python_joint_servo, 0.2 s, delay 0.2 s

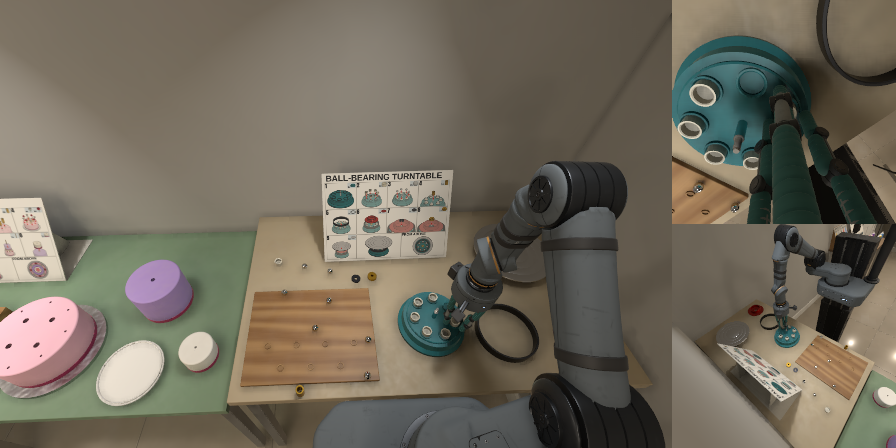R joints 76 -72 48 123 -3 10 -7, 405 -175 69, 0 0 -100, 0 -100 0, 35. Torso joints 867. Base. Camera 20 166 880, 68 -2 -73, -3 -100 0
arm.servo_j([1.332, -1.259, 0.839, 2.148, -0.044, 0.175, -0.115])
arm.gripper.move(0.035)
torso.move(0.867)
base.move(0.000, 0.000, 0.000)

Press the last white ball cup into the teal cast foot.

arm.servo_j([1.322, -1.251, 0.767, 2.172, -0.056, 0.231, -0.129])
